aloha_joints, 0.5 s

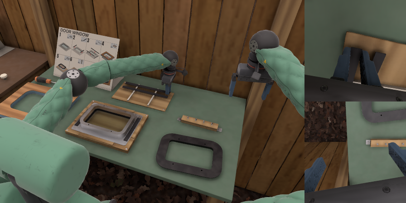R joints 158 74 -132 107 -68 108 -150, 594 -554 302, 0 0 -100, 0 100 0, 110. L joints 99 -6 -103 50 -74 85 -49, 932 -234 27, 0 0 -100, -97 22 0, 18. Torso joints 489. Base. Camera -175 -299 870, 76 11 -64, 14 -99 1
[1.727, -0.097, -1.791, 0.871, -1.300, 1.482, -0.856, 0.16, 2.752, 1.294, -2.307, 1.875, -1.188, 1.882, -2.613, 1.00, 0.489, 0.000, 0.000, 0.000]

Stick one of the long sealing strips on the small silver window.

[1.814, 0.006, -1.784, 1.087, -1.260, 1.491, -0.752, 0.00, 2.753, 1.293, -2.307, 1.876, -1.188, 1.882, -2.612, 1.00, 0.489, 0.000, 0.000, 0.000]
